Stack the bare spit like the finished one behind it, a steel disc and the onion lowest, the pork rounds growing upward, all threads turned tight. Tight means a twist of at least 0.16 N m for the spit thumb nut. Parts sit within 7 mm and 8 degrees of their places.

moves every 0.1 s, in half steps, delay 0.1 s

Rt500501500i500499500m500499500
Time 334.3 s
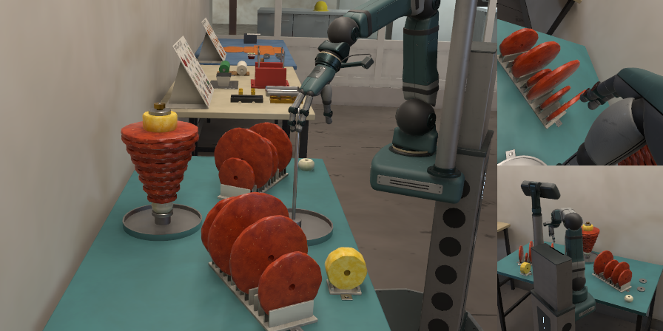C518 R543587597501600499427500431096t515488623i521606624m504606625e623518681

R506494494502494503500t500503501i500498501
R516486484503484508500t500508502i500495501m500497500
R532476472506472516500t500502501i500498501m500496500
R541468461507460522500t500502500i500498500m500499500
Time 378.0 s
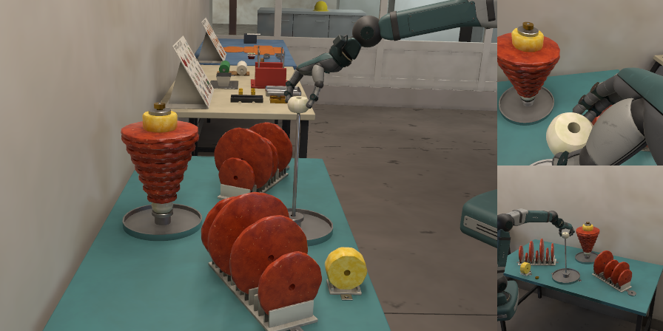C518 R536579621467589469429499570050t515514624i521579625m504578625e661521598

R500600500
R500620500
R501630502
R501636502
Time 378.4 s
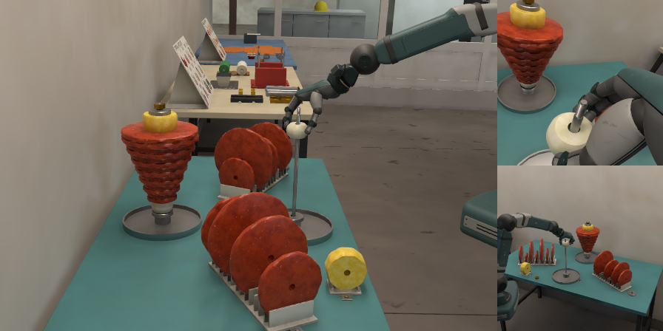C518 R536598621467589469429499570050t515514624i521579625m504578625e656523599

R501638502
R500638500
R500634500
R501618502
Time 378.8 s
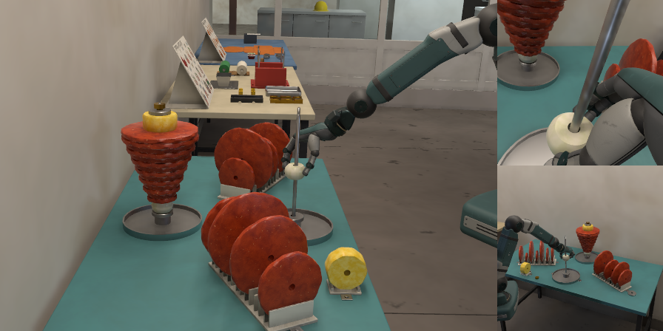C518 R536626621467589469429499570050t515514624i521579625m504578625e644528602

R501598502
R501568502
R503546501t501512498i500493499m500496499
R503522501t500504500i500498500m500498500
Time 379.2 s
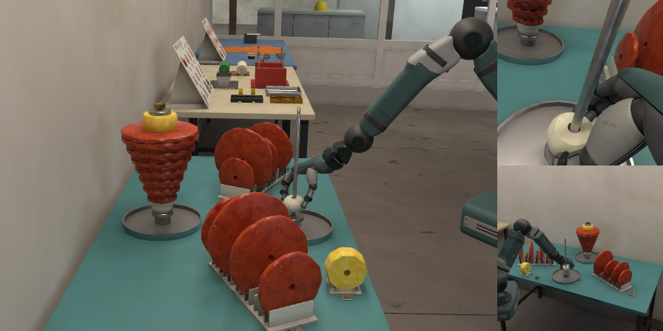C518 R536648621467589469429499570050t515514624i521579625m504578625e631537605

R501508502t500499500i500501500m500501500
Rt500497500i500503500m500503500
Rt500496500i500505500m500505500
R500498500t500491500i500511500m500511500
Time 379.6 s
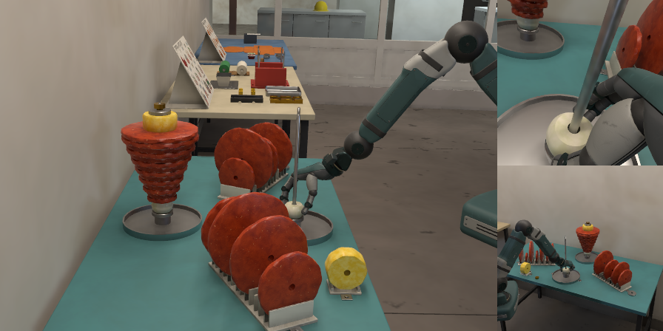C518 R536650621467589469429499570054t515512624i521581626m504580625e631538606

Ri500508500m500509500
Rt501495500m500505500
hold
Ri500499500
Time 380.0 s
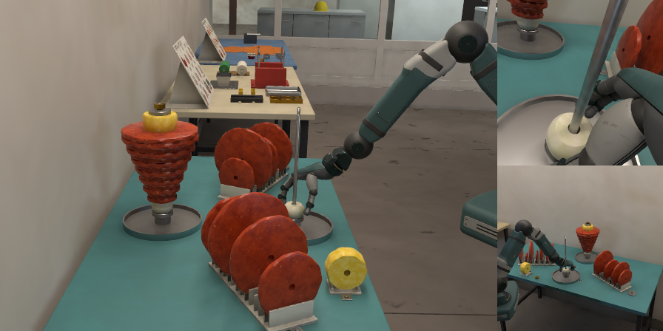C518 R536650621467589469429499570071t515504624i521589626m504589626e631538606

hold
Rt500501500
hold
R504498502t500498500i500503500m500503500
R517484515502502499500
R532466529503502498500t500495500i500505500m500505500
R539440537506502498500
R534418537506502498500
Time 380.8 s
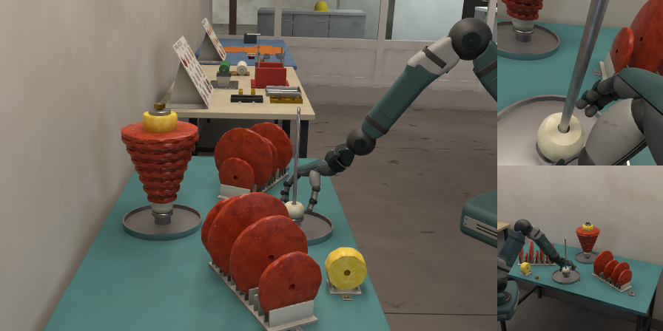C518 R539647624467590470430498571076t515502625i521592626m504592626e634535606

R514396539508500497500
R488386544509498496500t500498500i500502500m500502500
R461402564514494496500
R444426585520490494500t500498500i500503500m500503500
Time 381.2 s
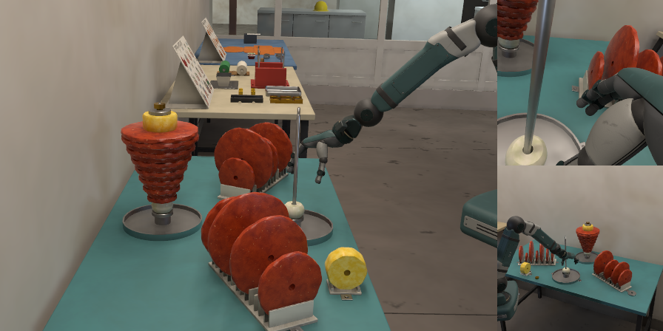C518 R542628632469592475430495571081t515499624i521595626m504595626e647527605

R437442600523488492500
R436446605524488493500t500498500i500502500m500502500
R437446607524488493500t500498500
R437450607524486493500t500497500i500502500m500502500
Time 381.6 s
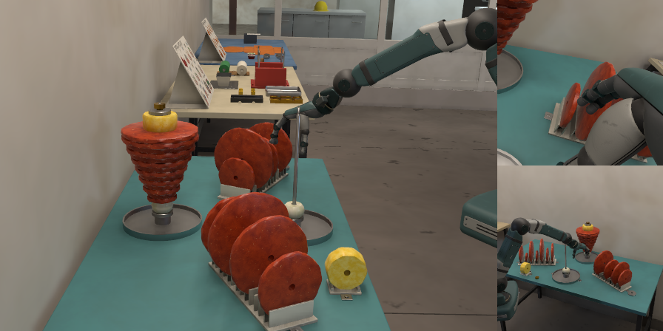C518 R530614651475596487424489564086t515496624i521598626m504597626e642531610

R436450603524486493500
R439452600524486493500t500498500i500502500m500503500
R446456591522488493500
R450468584520488494500t500499500i500501500
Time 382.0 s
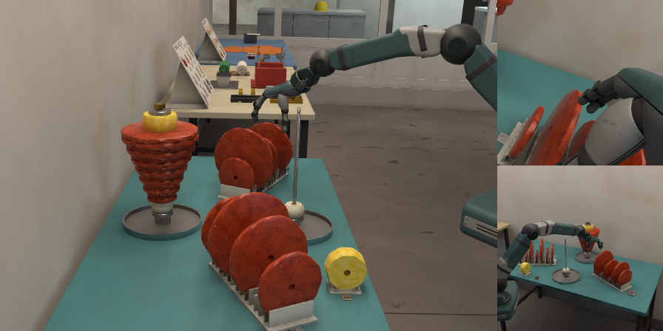C518 R518604672482598501417484554092t515493624i522600626m504599626e631542619

R453490574518490495500
R458522567516490494500
R470566549511494498500
R481598529507496500500
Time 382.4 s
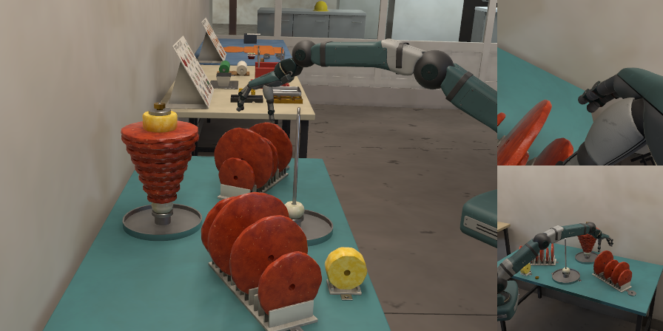C518 R508604689487598512412483544094t515492624i522601626m504601626e618565630

R493594514
R497570507
R501538502
hold
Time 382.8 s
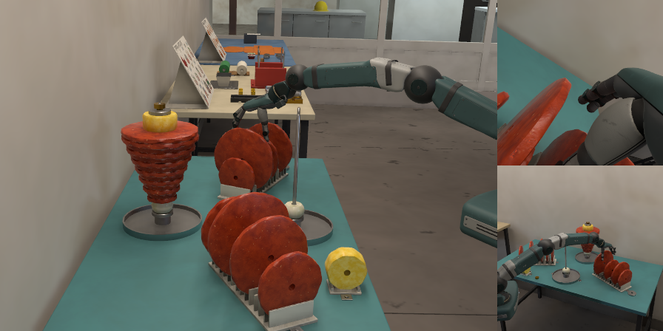C518 R506620692487598514411482543094t515492624i522601626m504601626e616568631

hold
R500498500
R500502500
R500522500
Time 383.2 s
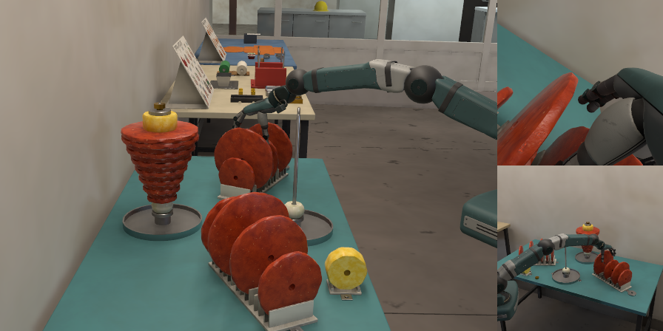C518 R506622692487598514412482543094t515492624i522601626m504601626e617568631

R500546500
R500572500
R500588500
R500590500
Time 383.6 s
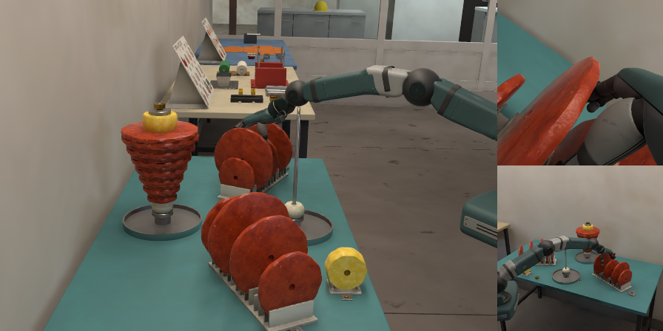C518 R506633692487598514412482543094t515492624i522601626m504601626e616570632

R500582500
R500560500t500505501i499497501m500499500
R500544500t500503500i500497500m500497500
R500530500t500504501i500497501m500499500
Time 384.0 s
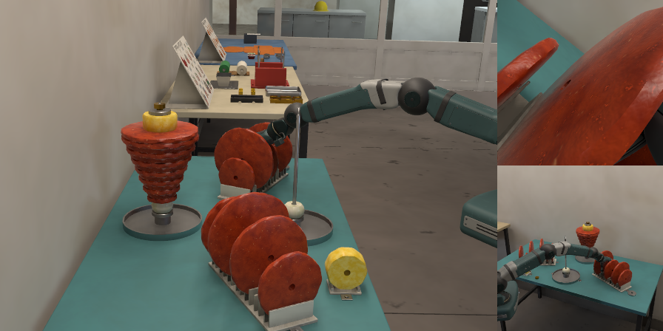C518 R506648692487598514412482543091t515494625i521600626m504601626e614576633

R500526500t500509502i500494501m500497500
R500514500t500501500i500501500m500499500
Rt500506501i500497500m500497500
Rt501510500i500495500m500496500
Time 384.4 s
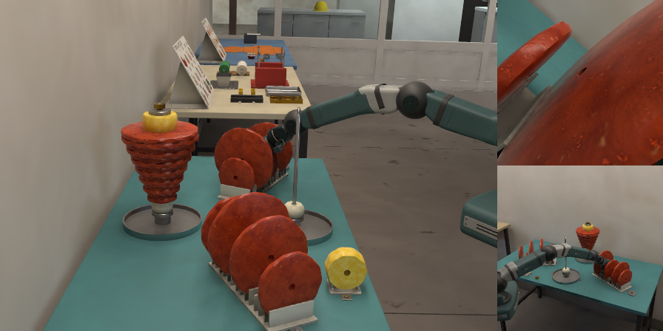C518 R506652692487598514412482543083t514500626i521596627m504598626e613579633

Rt501509501i500495501m500497500
Rt501509501i500496501m500497500
Rt501509501i499495501
Rt501509500i499494500m500497500
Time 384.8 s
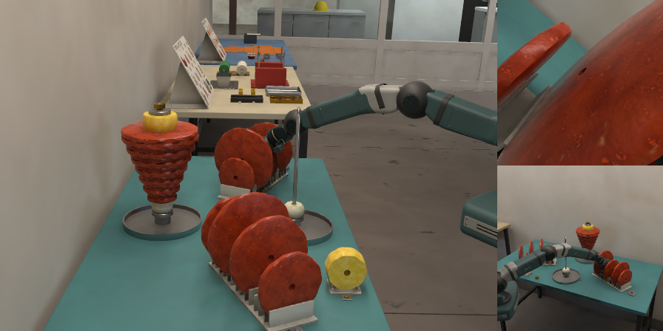C518 R506652692487598514412482543075t514504626i521593627m504594626e613579633

hold
Rt501509500
Rt501510500i500493500m500498500
R500496500m500497500
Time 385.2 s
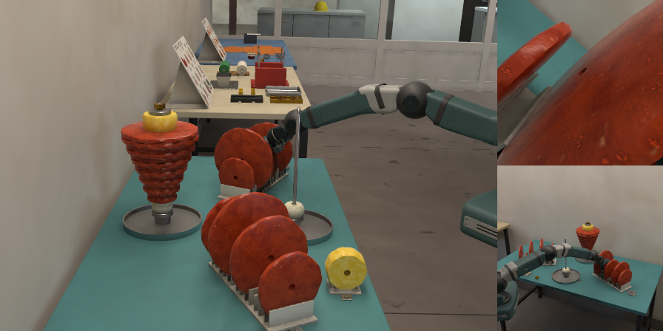C518 R506652692487598514412482543073t514505626i521592627m504593626e613579633

R500474500
R500444500t501510500
R500406500i500492501
R502382499
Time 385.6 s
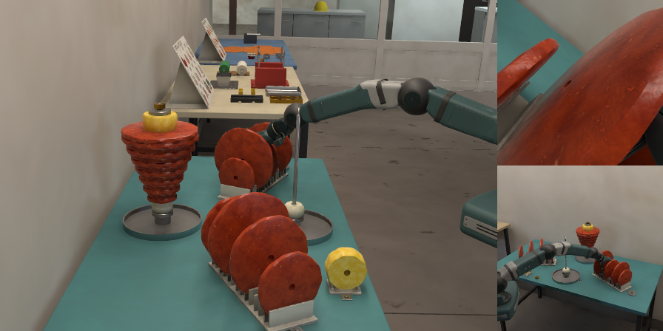C518 R506645692487598514412482543072t515506626i521592626m504592626e614576633

R502368499t501511499i500492500
R504368495499502503500
R508372487496506508500
R516376473492510513500t500513500i500490500m500495500
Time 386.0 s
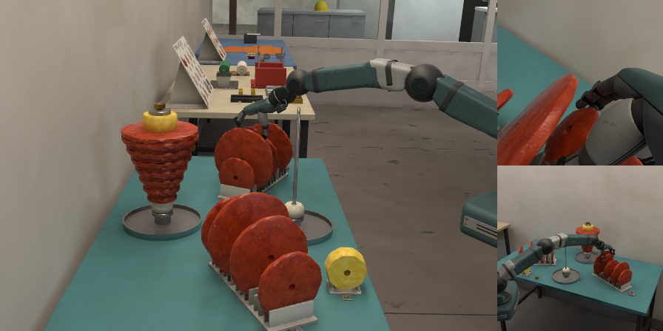C518 R506619691485598514412481544072t515506625i521592626m504592626e617567631

R523386456486516522500
R532400440481520529500t500513499i500489500m500494499
R539418428477522534500
R543430424472522538500t501515499
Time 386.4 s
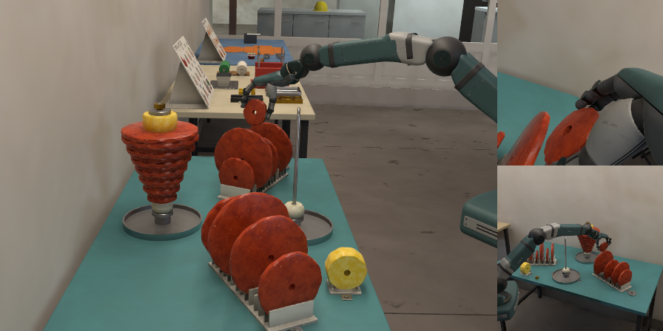C518 R512594679467594505424471558071t514505625i522590626m504590625e630543621

R543438421469522540500
R542440419467520541500
R542440419466518539500
R542440419464516540500
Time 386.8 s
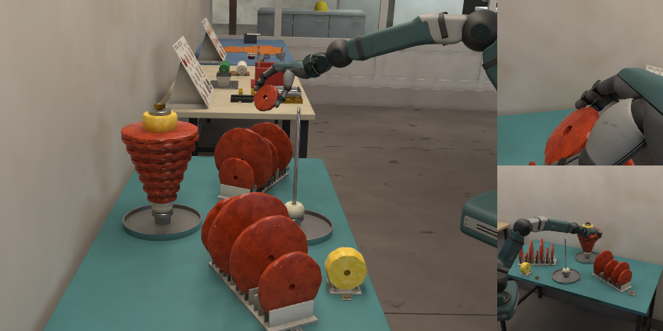C518 R520581663441580492444466575070t514505624i522590626m504590625e646529610

R542440419464512540500
R541442417462510540500
R539442419461506538500
R539442419461504538500
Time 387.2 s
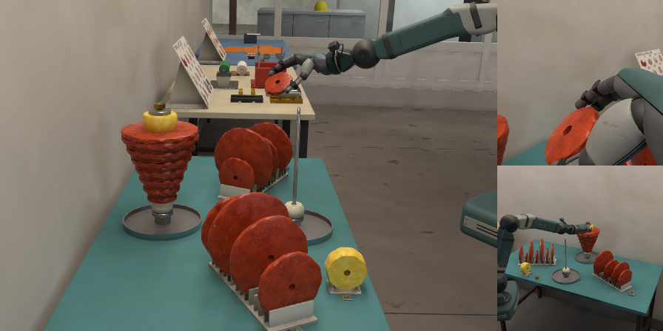C518 R527570648422559481458472586070t514505624i522591626m503590625e657523604

R539442419459502539500
R538446420458498538500
R535464419458496535500
R531488424459494532500
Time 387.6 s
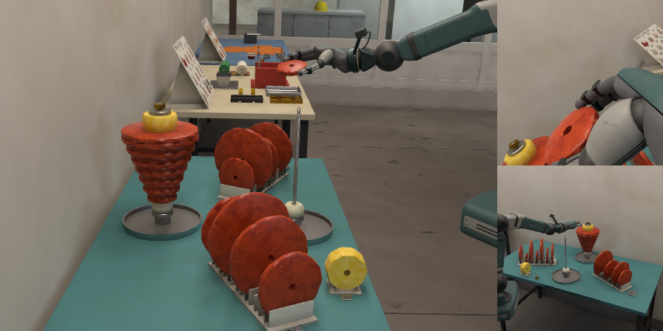C518 R534557632409529469464487592070t514505624i522591626m503590625e670519597

R523528444469494525500
R514562464481496515500
R505576482490498507500
R501574490497498502500
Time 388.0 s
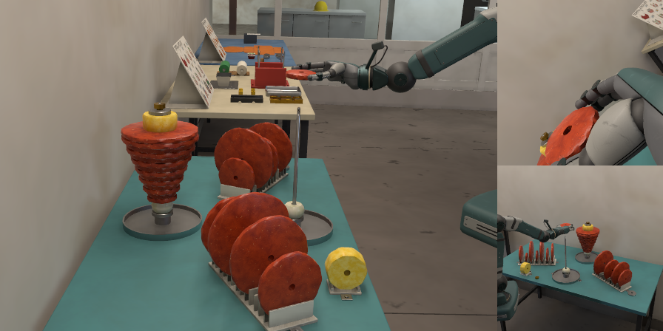C518 R539564622408508462462500592070t514505624i522591626m503590625e673519595

R499564496
R499554498t503515500i498490500m501497500
R500532500
R500512500
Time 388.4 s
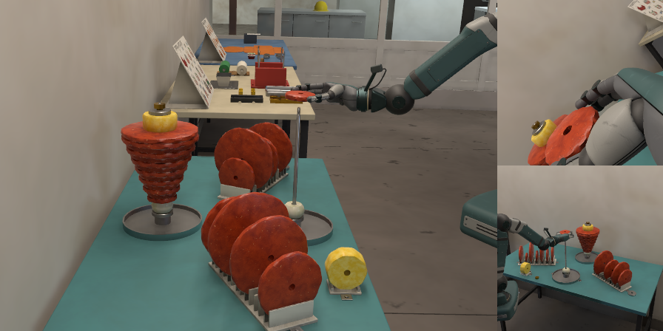C518 R539576621408507462461500592070t514505625i521591626m504590625e666520597

hold
hold
R500502500499500498500
R500506500499500496500
R500508500501500494500t500514500
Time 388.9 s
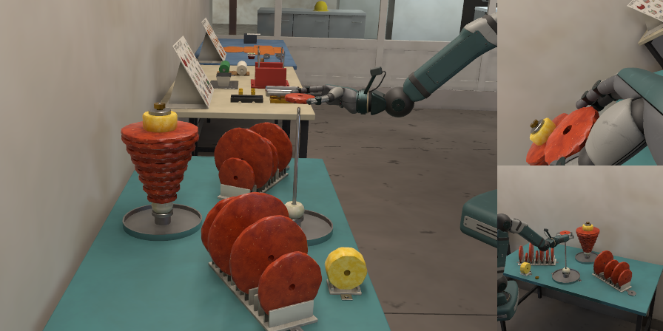C518 R539577621408507462461500592070t515506625i521591626m504590625e664520597

R500508500501500494500
R500510500501500494500
R500510500
R500510500
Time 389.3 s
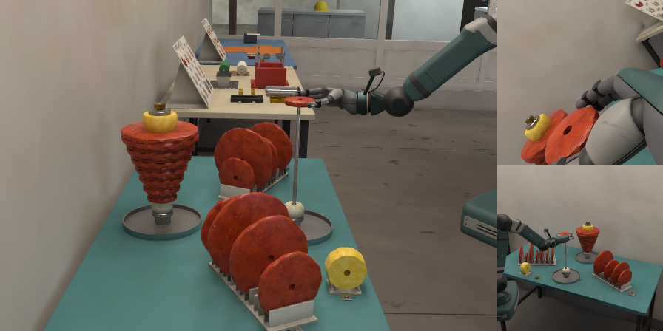C518 R539579621408512461461501592070t514505625i521591626m504590625e664520597

R500510500
R502512499
R502512499
R500510500
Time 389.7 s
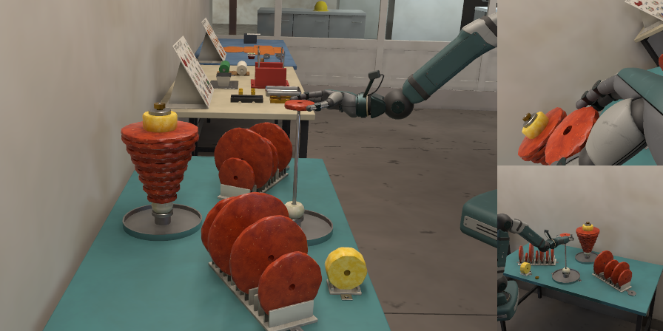C518 R539581621408512461461501592070t514505625i521591626m504590625e663521598

hold
hold
hold
R500518500
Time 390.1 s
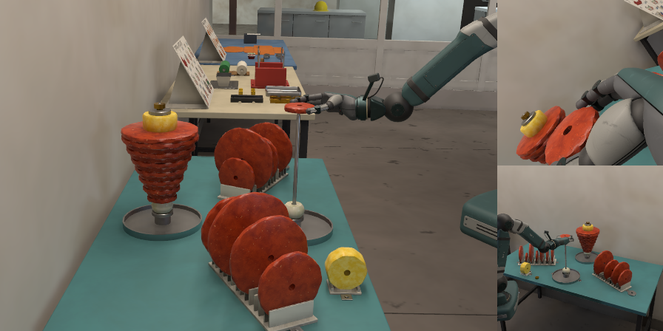C518 R538582621408512461461501592070t514505625i521591626m504590625e662521598

R500540500
R500568500
R500586500
R500606500
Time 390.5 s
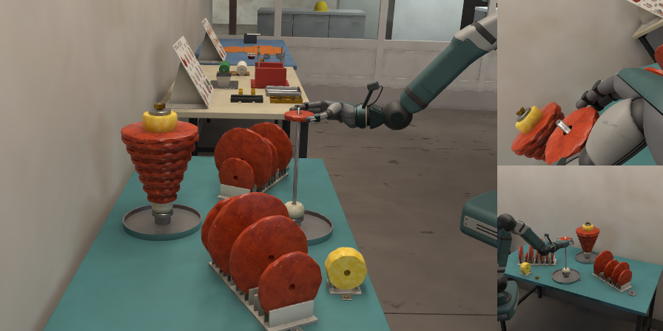C518 R538589621408512461461501592070t514505625i521591626m504590625e657522599

R500620500
R500626500
R500628500
R500626500
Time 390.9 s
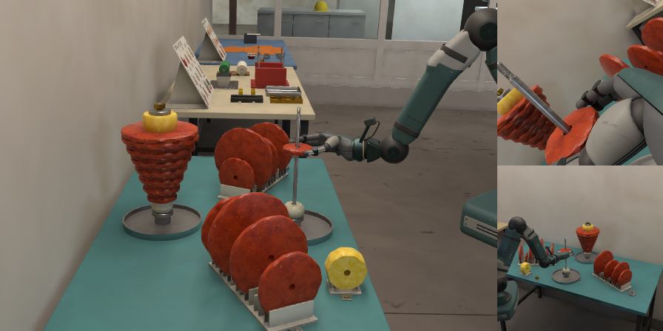C518 R538613621408512461461501592070t514505625i521591626m504590625e638532604

R500622500
R500602500
R500580500
R502554499
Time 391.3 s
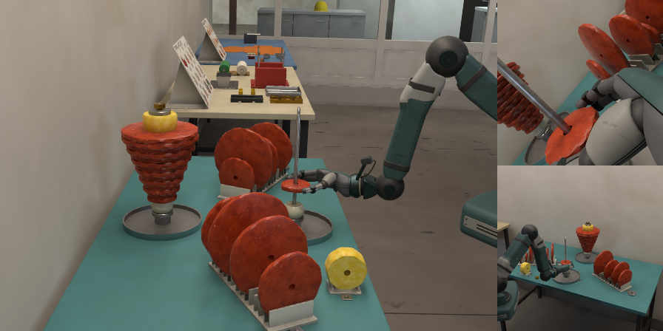C518 R538639620409512461461501592070t514505625i521591626m504590625e618552609

R501538502t501511500i499493500m501498500
R501520502t500504500i500498500m500499500
R501508502t500499500i500501500m500501500
Rt500497500i500503500m500503500
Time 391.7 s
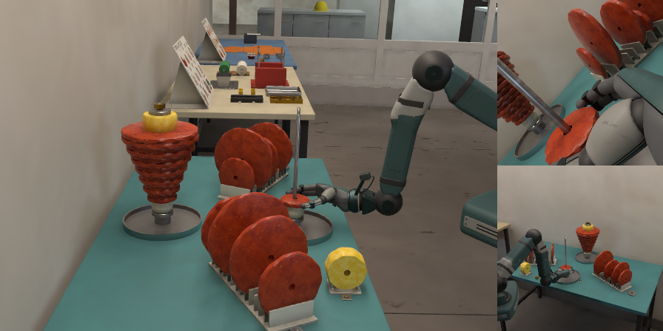C518 R538646621408512461461501592071t514505625i521592625m503590625e615556610

Rt500495500i500505500m500505500
Rt501492500i500507500m501508500
Ri500504500
Rt501496500i500501500m501503500
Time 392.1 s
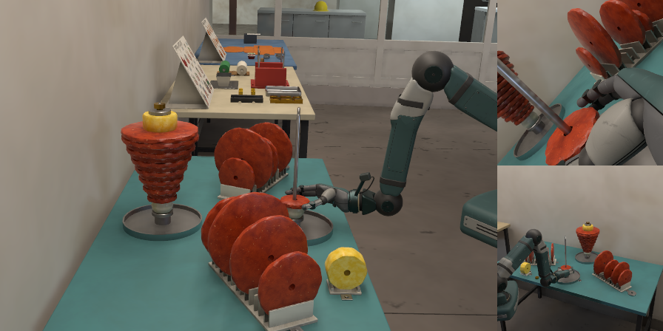C518 R538646621408512461461501592082t514500625i521597625m503595625e615556610

hold
hold
R522484507500502500500t500498500i500502500m500502500
R542466516500506500500t500495500i500505500m500504501
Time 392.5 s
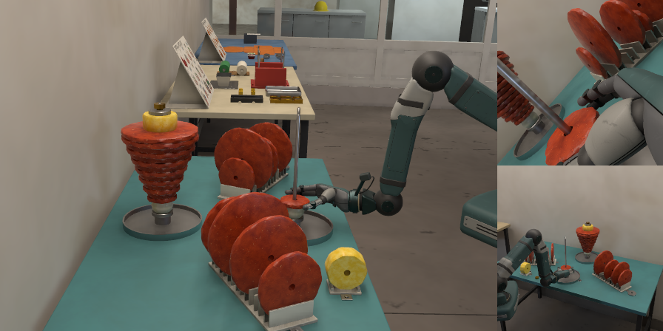C518 R539646621408512462461501592088t515496625i521598625m504598625e615556610

R552438521500506500500
R547418519502506499500m500503500
R529392512
R512374504
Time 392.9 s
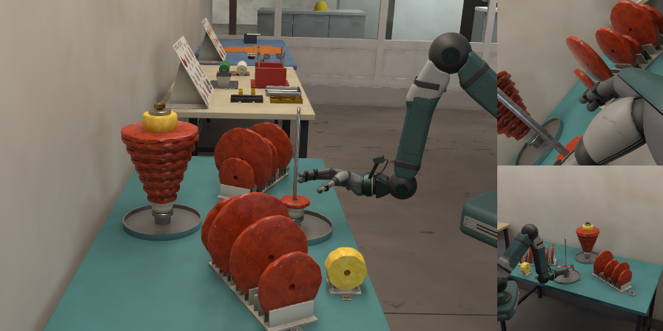C518 R548632625407513466466501594096t515491624i521603625m504603626e624545610

R502368499
R500366500
R500364500
R500364500
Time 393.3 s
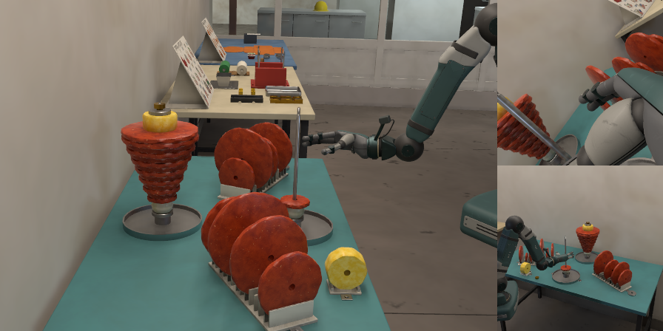C518 R549602625407513466466501594096t515491624i521603625m504603625e653524602

R499366496502498499500
R496372486505496497500
R488386457515488490500
R478414428527480482500
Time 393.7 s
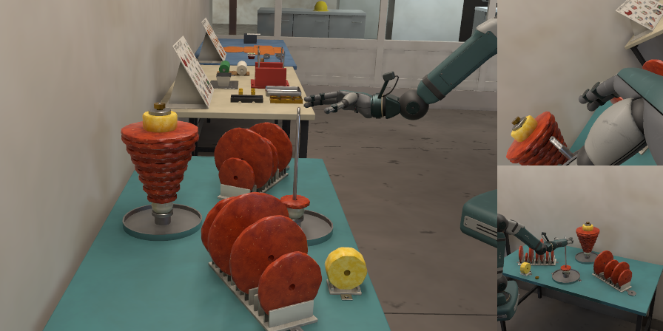C518 R548576621408517463463498593096t515491624i521603625m504603625e675518595

R473460405536474478500
R471500395541470478500m500499500
R467526390542468477500
R466532388543466478500
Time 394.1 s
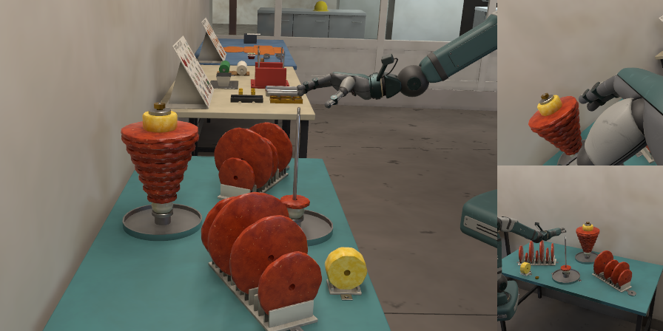C518 R543573604419538456447483583096t515491624i521603625m504603625e679518593

R468536387544464480500
R468536387543464481500
R468536387542464484500
R468536387543462486500i500499500
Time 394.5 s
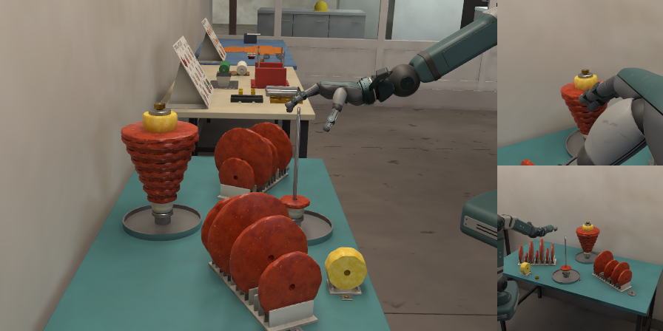C518 R538580582437563454426470560096t515491624i521603625m504602625e673519592

R470536386542462487500
R470534386541462490500t500501501
R470536386541460490500
R470536386542460491500
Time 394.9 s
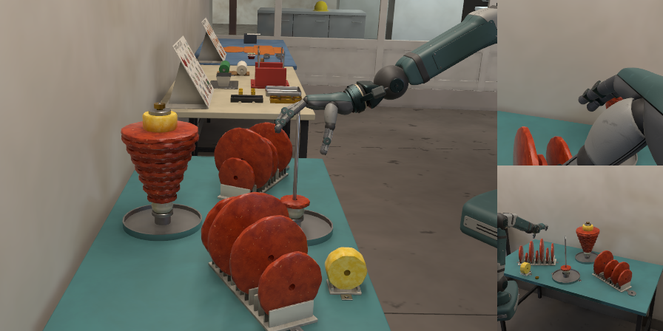C518 R531588558457582462410464524096t515491624i521602625m504602625e659522588

R470538386542460494500
R472538386540458495500
R472542386538458496500
R472548386538458496500
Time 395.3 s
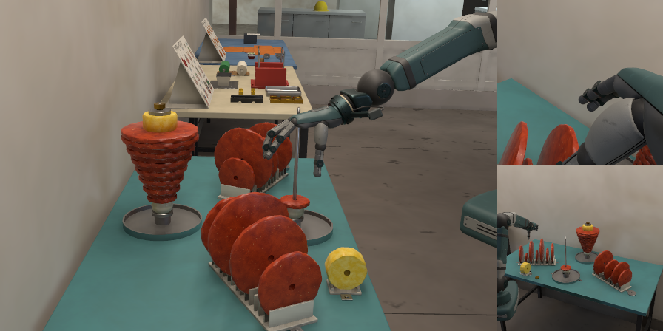C518 R527595539469592476406466491095t515492624i521602625m504602625e650525583

R475570397535462498500
R480594412529468500500
R487616441519478499500
R492622467510488501500
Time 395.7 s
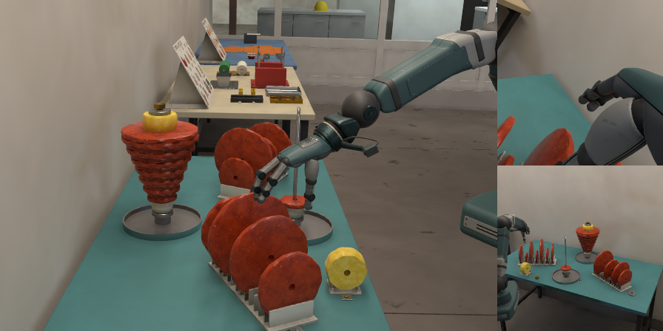C518 R522610520474596491412473461095t515492624i521602625m504602625e637535573

R498604487
R501576494
R502540499
hold
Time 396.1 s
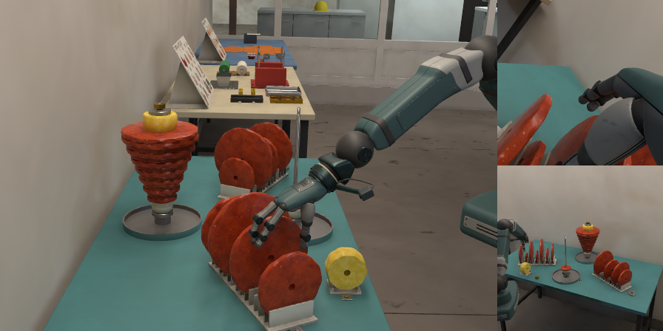C518 R521629518475596492413474458095t515492624i521602625m504602625e629543568

hold
hold
R500524500
R500550500502500499500
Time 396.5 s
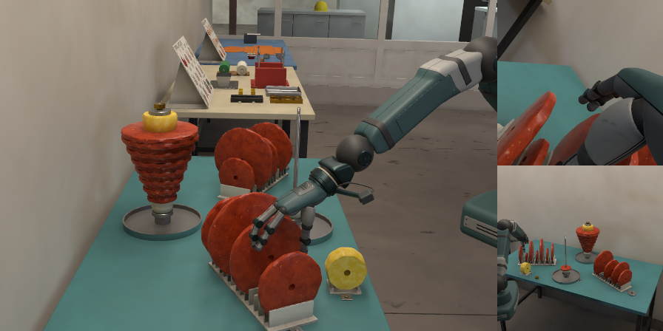C518 R521630518474596492413474458095t515492624i521602625m504602625e628543568

R500576500
R500580500t500501500i500499500
R501570502t500505501i500496501m500498500
R501550502500500500500t500503500i500497500m500496500
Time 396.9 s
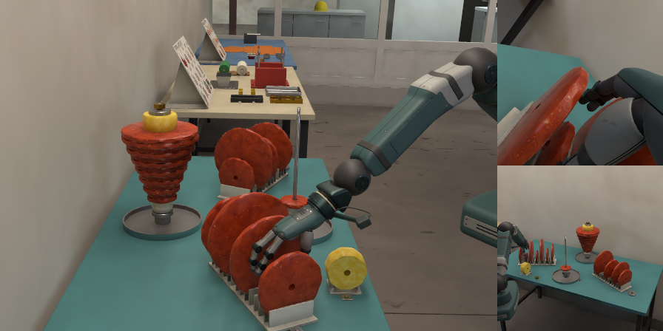C518 R521645518475597493413475457094t515493624i521601625m504602625e624548566

R500534500t500504501i500497501m500498500
R500526500t500500499i500500499m500498500
R500516500t500504500i500498500m500498500
Rt500509501i500494501m500496500
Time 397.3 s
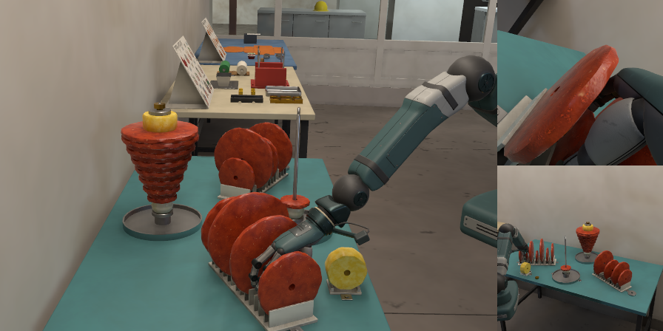C518 R521652518475597493413475457087t515496625i521598626m504599625e621553565

Rt500498500i500501500m500499500
Rt500503500i500497500m500495500
Rt500496499i500499499m500495500
Rt501497499
Ri500497499m500495500
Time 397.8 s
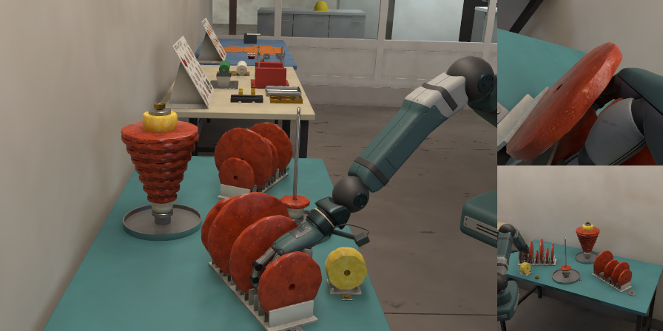C518 R521652518475597493413475457079t515500625i521594626m504594625e621553565

Ri500496500m500495500
Ri500495500m500495500
Rt500502500i500498500m499500500
Rt500507501i500496500m500499500
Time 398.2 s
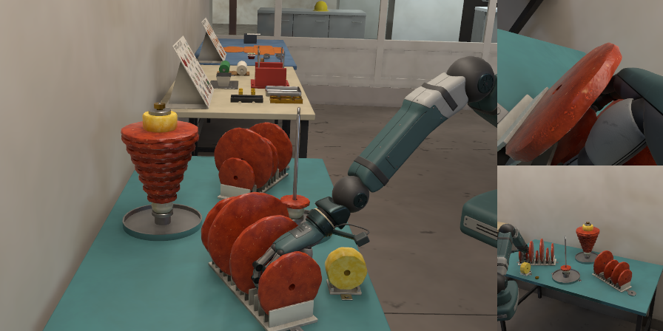C518 R521652518475597493413475457079t515496624i521590625m504590625e621553565

Rt501513502i500493501m500497500
Rt501517501i500489500m500495499
Rm500495500
Rt501514500i499488500m500495500
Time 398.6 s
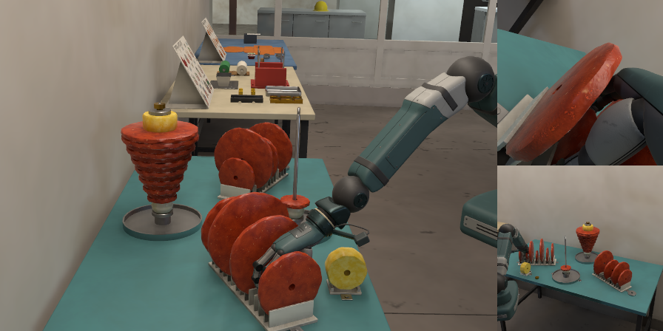C518 R521652518475597493413475457072t515502625i521590625m504589625e621553565

Rt501514500i499488500m500495500
Ri499488500
hold
hold
R502470499
